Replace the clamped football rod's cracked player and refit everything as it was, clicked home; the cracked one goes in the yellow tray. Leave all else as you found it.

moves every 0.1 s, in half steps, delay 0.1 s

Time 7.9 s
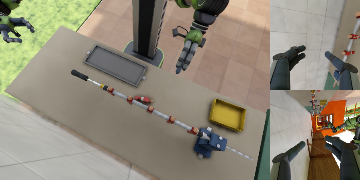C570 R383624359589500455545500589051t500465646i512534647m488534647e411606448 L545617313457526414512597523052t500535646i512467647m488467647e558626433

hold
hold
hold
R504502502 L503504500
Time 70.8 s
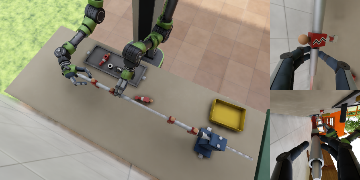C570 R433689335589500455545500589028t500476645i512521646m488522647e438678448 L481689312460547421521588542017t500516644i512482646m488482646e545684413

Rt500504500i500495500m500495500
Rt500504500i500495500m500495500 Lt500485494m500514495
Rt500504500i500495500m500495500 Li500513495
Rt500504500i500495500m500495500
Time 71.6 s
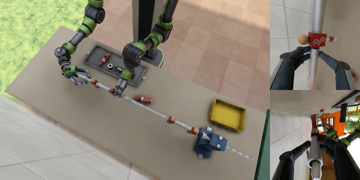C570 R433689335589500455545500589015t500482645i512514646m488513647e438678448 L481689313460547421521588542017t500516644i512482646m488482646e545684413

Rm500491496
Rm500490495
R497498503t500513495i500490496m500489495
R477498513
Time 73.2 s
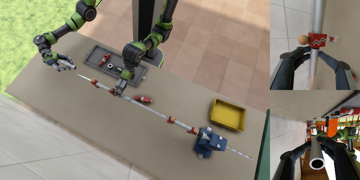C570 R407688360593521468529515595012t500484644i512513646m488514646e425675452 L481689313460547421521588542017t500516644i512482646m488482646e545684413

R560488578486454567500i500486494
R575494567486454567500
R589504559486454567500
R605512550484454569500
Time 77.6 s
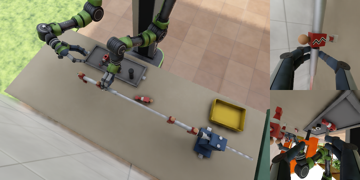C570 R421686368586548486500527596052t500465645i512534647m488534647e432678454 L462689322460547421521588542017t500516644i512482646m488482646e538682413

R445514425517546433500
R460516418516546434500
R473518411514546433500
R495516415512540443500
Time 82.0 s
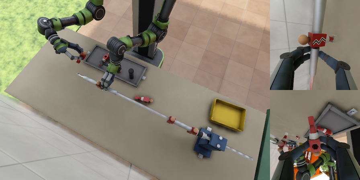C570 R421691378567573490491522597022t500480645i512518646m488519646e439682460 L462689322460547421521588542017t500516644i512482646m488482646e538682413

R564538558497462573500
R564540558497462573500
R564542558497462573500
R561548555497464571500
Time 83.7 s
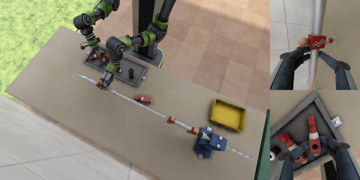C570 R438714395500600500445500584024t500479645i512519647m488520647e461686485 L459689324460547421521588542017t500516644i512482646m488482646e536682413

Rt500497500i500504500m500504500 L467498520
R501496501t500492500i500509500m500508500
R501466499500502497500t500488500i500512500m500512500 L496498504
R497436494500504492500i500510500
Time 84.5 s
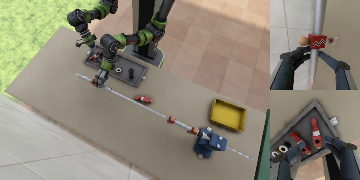C570 R435702391517598500454508588051t500465645i512533647m488534647e454686473 L454689326460547421521588542017t500516644i512482645m488482646e534682413

R446450441505536425500
R446452441503538424500
R449454441502538425500
R450458440503538427500
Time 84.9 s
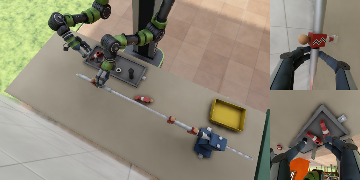C570 R427694380556582495480520596052t500465645i512534647m488534647e442683462 L454689326460547421521588542017t500516644i512482645m488482646e534682413

R452466436503538427500
R454474429503538427500
R457486423502538425500
R458496416502538425500
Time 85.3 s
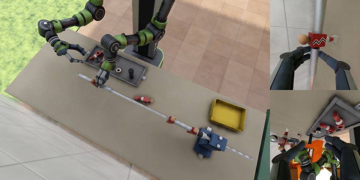C570 R419688369583552481510520597052t500465645i512534647m488534647e434679456 L454689326460547421521588542017t500516644i512482645m488482646e534682413

R461508411505538425500
R469514407505538428500
R497516408504532439500
R531514415502526455500
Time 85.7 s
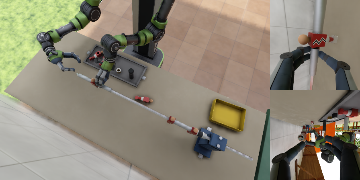C570 R413688353592514463536508593052t500465645i512534647m488534647e429676451 L454689326460547421521588542017t500516644i512482645m488482646e534682413

R555506430500516473500
R565504449
R548500472
R527498488
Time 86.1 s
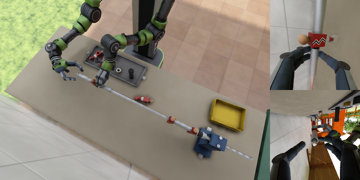C570 R421689342589500455545501589052t500465645i512534647m488534647e433677449 L454689326460547421521588542017t500516644i512482645m488482646e534682413

hold
hold
hold
R525500488t500504500i500496500m500496500
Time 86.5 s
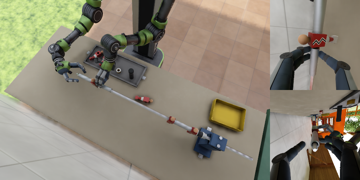C570 R422689341589500455545501589052t500465645i512534647m488534647e434677450 L454689326460547421521588542017t500516644i512482645m488482646e534682413

R546500477t500505500i500495500m500495500
R562502467503500500500i500495500m500495500
R561502469t500504500i500495500m500495500
R543500479t500505500i500495500m500495500
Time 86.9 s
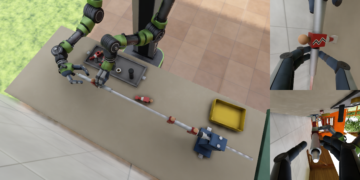C570 R430689336589500455545500589041t500470645i512529647m488529647e437678449 L454689326460547421521588542017t500516644i512482645m488482646e534682413

Ri500495500m500495500
R509498498t500504500i500495500m500495500
Rt500504500i500495500m500495500
Rt500504500i500495500m500495500
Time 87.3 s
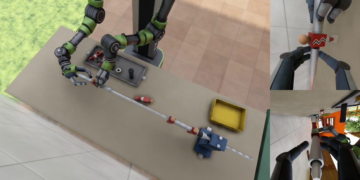C570 R433690335589500454546500589030t500475645i512523647m488523647e438678448 L454689326460547421521588542017t500516644i512482645m488482646e534682413

Rt500504500i500495500m500495500
Rt500504500i500495500m500495500
Rt500504500i500495500m500495500
Rt500504500i500495500m500494500
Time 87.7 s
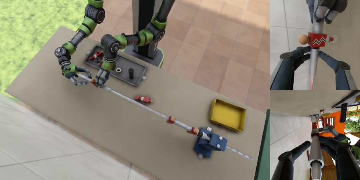C570 R433690335589500454546500589020t500480645i512517647m488517647e438678448 L454689326460547421521588542017t500516644i512482645m488482646e534682413

Rt500504500i500495500m500494500
Rt500499500i500495500m500499499
Rt500503499i500498499m500496498
Rt500510496i500493497m500491496
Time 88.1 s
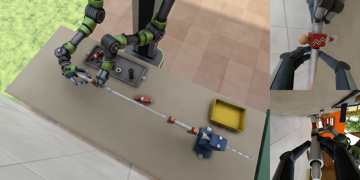C570 R433690335589500455545500589016t500481645i512513647m488515647e438678448 L454689326460547421521588542017t500516644i512482645m488482646e534682413

Rt500515494i500491496m500488496
hold
Rt500512495
R488498508t500511496 L509492516t500492497i500507498m500507498
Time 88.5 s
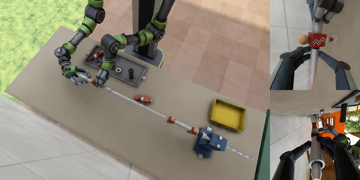C570 R433690335589500455545500589013t500484644i512513646m488514647e438678448 L454689326460547421521588542017t500516644i512482645m488482646e534682413

R467498520 L521478541500500503500t500499500i500501500m500501500
R442498531 L520472569501498516500t500502500i500499500m500499500
R425498542 L506474592503496538500t500504500i500497500m500497500
R417498546t500512495i500491496m500487495 L487490593507494558500t500512501i500489500m500489500
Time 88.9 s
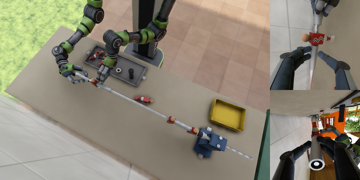C570 R425690339589500454546500589013t500484644i512513646m488514647e435677449 L456685335458544421514590542019t500517644i512481646m488481646e539684418

R414500546t500511496m500488496 L475504580514490571500t500517501i500485500m500485500
R413500544 L472512558522484577500t500514501i500488501
R413498544i500492497 L473516541528480578500m500493501
R409498548 L478516526532476574500
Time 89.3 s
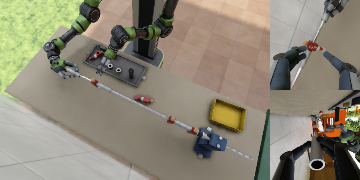C570 R411690346589500454546499589013t500484644i512512646m488514647e428675449 L451686346448532421473582550049t500533645i512468647m488467646e551686427

R403498551 L487520515537474570500
R398498555 L494520503540472567500t500501500i500499500
R394498556 L499522490541470566500
R403496554 L501522480541468566500
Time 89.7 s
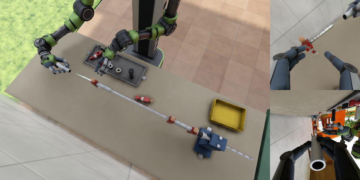C570 R394690355589500454546500589013t500484644i512512646m488514647e418671449 L449690347450529419437552558051t500535645i512467647m488466647e556687431

R416496547 L500522467542466564500
R441496533 L503522459541466560500
R468498518 L505520455537466553500
R488498508 L507516461528474539500
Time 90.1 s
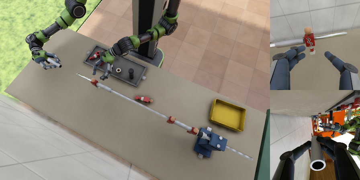C570 R382690361589500454546500589013t500484644i512512646m488514647e409665448 L449694341455533417415513551051t500535645i512466647m488466647e557687431

L505508476517484525500
hold
hold
hold
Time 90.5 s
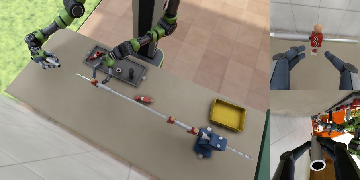C570 R381690361589500455545500589013t500484644i512512646m488514647e409665448 L450695338457534416411500545051t500535645i512466647m488466647e556687431

hold
L495504486t500495500i500505500m500506500
L486510470
L480512461t500495500i500505500m500506500
L480512461t500495500i500505500m500506500
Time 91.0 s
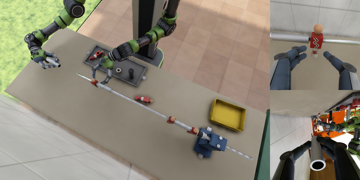C570 R381690361589500454546500589013t500484644i512512646m488514647e409665448 L448696334457534416411500545042t500530645i512471647m488472647e553686428

L487508474t500495500i500505500m500506500
Lt500495500i500505500m500506500
Lt500496500i500505500m500506500
Lt500496500i500505500m500506500
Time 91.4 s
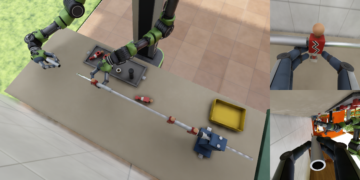C570 R381690361589500455545500589013t500484644i512512646m488514647e409665448 L446697331457534416411500545030t500525645i512476647m488479647e551686426

Lt500496500i500505500m500506500
Lt500496500i500505500m500506500
Lt500496501i500505500m500506500
Lt500496501i500506500m500506500
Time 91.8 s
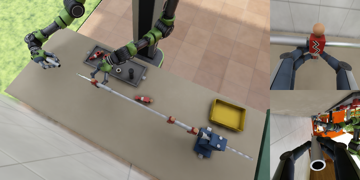C570 R381690361589500455545500589013t500484644i512512646m488514647e409665448 L446697331457534416411500545019t500520645i512482647m488486647e551686426

Lt500495500i500506500m500506500
Lt500500499i500501499m500507499
Lt500497499i500502499m500503499
Lt500490496i500507497m500506497
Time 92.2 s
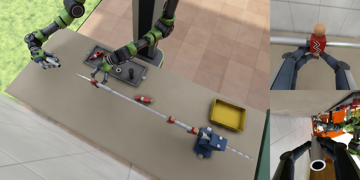C570 R381690361589500455545500589013t500484644i512512646m488514647e409665448 L446697331457534416411500545016t500520646i512484647m488489648e551686426

Lt500483494i500512496m500510495
Lt500480492i500515495m500514494
Rm500487495 Li500515494m500514494
Lt500487495i500511496m500510496
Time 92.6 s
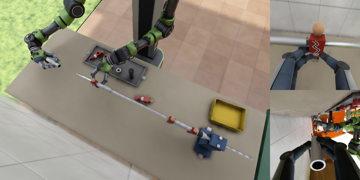C570 R381690361589500455545500589013t500484644i512512646m488514647e409665448 L446698331458534416411500545013t500517645i512485647m488490647e551686426

Lt500486494i500512495m500511495
Lt500487495i500511496m500510496
L504496502
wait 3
L482496513
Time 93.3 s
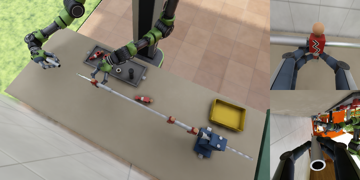C570 R381690361589500455545500589013t500484644i512512646m488514647e409665448 L446697331458534416411500545013t500517645i512485647m488490647e551686426

L461496522
L441496533
L433498537
L430498539
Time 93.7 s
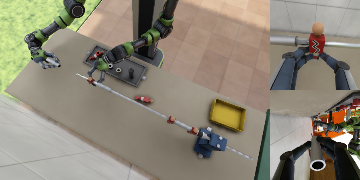C570 R381690361589500455545500589013t500484644i512512646m488514647e409665448 L438697335458534416411500545013t500517645i512485647m488490647e547686424

L432498541
L432496538
L432498538
L432496538
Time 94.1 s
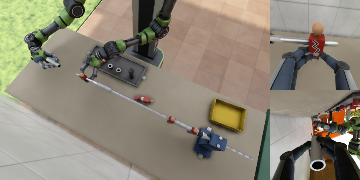C570 R381690361589500455545500589013t500484644i512512646m488514647e409665448 L426697341458534416411500545013t500517645i512485647m488490647e540684422

L430496539
L433498540
L437496544
L465484565
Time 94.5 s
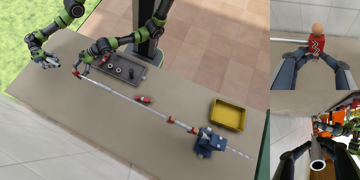C570 R381690361589500455545500589013t500484644i512512646m488514647e409665448 L414697347458534416411500545013t500517645i512485647m488490647e533683421

L499466585497500500500
L536434575487498498500
L559406544476496498500
L567386493465494494500i500512495
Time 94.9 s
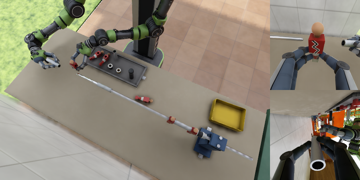C570 R381690361589500455545500589013t500484644i512512646m488514647e409665448 L417689358458530414410503544013t500517645i512485647m488490647e537684425

L564378452457492491500t500485494i500514494m500511495
L563376426452490489500t500484494i500515494m500513495
L564374422450488489500t500483493m500513494
L570374425448488488500
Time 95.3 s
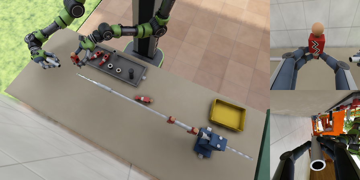C570 R381690361589500455545499589013t500484644i512512646m488514647e409665448 L427668349464509407409519537012t500517645i512485647m488490647e540685425

L577372433448486485500
L583374440448484482500
L590374447449482479500
L597378452449478474500
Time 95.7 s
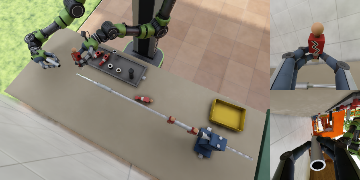C570 R381690361589500455545500589013t500484644i512512646m488514647e409665448 L440647338471484406410537522012t500517645i512485647m488490646e542685424

L604382454449476468500
L608388450449474462500
L613396443451472458500
L616406434454470453500
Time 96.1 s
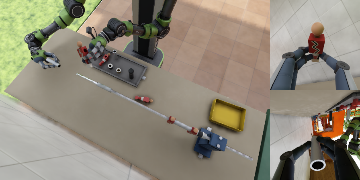C570 R381690361589500455545500589013t500484644i512512646m488514647e409665448 L457627330478462410418557496012t500517645i512485647m488490646e544685422

L619414426457468450500
L621424416459466446500
L623436409461464443500
L623448403464462440500
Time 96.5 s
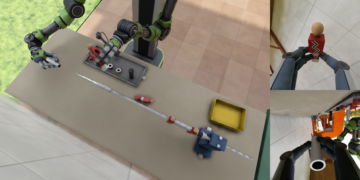C570 R381690361589500454546500589013t500484644i512512646m488514647e409665448 L477614316480447417442574466012t500517645i512485647m488490646e544684418

L622458396467460438500
Rt500510497m500486494 L624472392473458435500
L626484392479458435500
L632494398487458436500
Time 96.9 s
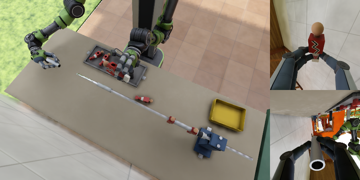C570 R381690361589500454546500589013t500483645i512512646m488513646e409665448 L497608299477441422482581444012t500517645i512485647m488490646e545683409

L636504405494460437500
L641510414500462438500
L645514421506462438500
L649518434511466441500
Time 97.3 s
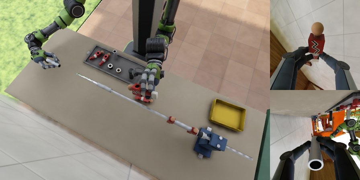C570 R381690361589500454546500589013t500483645i512512646m488513646e409665448 L519610284474448418524578443012t500517645i512485647m488490646e549681402

L654522446515468445500
L656528460519472450500
L658532472523474451500i500516494
L658538480528476453500
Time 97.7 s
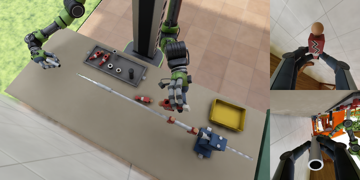C570 R382690361589500455545500589013t500483645i512512646m488513646e409665448 L545615275475465410556571457012t500517645i512485647m488490646e555680397

L656544484530478453500
L652554483533480453500
L649560483535482455500
L645570484539486456500
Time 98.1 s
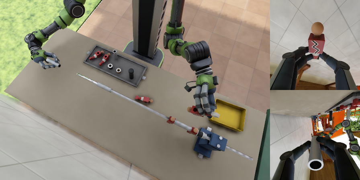C570 R382690361589500455545500589013t500483645i512512646m488513646e409665448 L570624272479488403578558476012t500517645i512485647m488490646e562678394

Rt500512496m500488495 L642576484540488458500
L637584483544488459500
L631592483546490461500
L624598484548492464500
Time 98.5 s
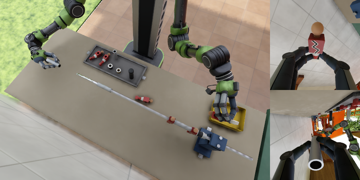C570 R382690361589500454546500589013t500483645i512512646m488513646e409665448 L593638269486516402591542494012t500517645i512485647m488490646e569676390

L617606485550494465500
L610612484554496467500
L602618488557498470500
L598620500558500474500
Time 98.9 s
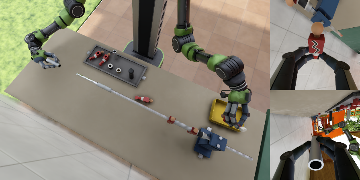C570 R382690361589500454546500589013t500483645i512512646m488513646e409665448 L612658266494546412597523506012t500517645i512485647m488490646e574672384

L593622515559504479500
L591622534562506484500
L584614545560508486500
L561578539544506492500
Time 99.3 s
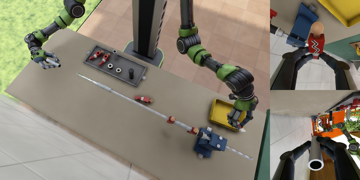C570 R382690361589500455545500589013t500483645i512512646m488513646e409665448 L628679270498574433599510508012t500517645i512485647m488490646e580668380

L531542525
hold
hold
hold
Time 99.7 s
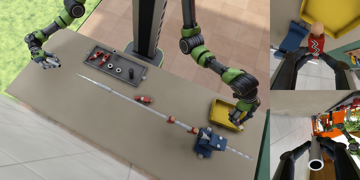C570 R382690361589500455545500589013t500483645i512512646m488513646e409665448 L632685273498581441599508508012t500517645i512485647m488490646e582667379

Lt500484494i500516493m500512495
hold
hold
L499498501
L497498503
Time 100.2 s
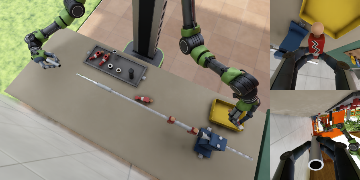C570 R382690361589500455545500589013t500483645i512512646m488513646e409665448 L632684273498581441599508508012t500517645i512485647m488490646e582667379

hold
hold
hold
L526532525520506498500
L550562549538510497500
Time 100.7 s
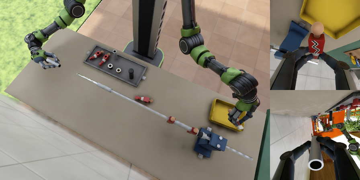C570 R382690361589500455545500589013t500483645i512512646m488513646e409665448 L631685273498581441599508508012t500517645i512485647m488490646e582666379

L558574561547512498500
L550562557540510499500
L529536538527506500500
L515516522
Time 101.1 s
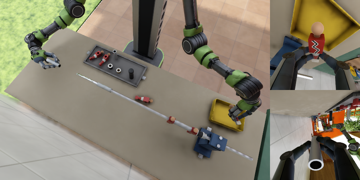C570 R382690361589500455545500589013t500483645i512512646m488513646e409665448 L640696282496592462600505503012t500517645i512485647m488490646e586664378

hold
hold
hold
L499526499
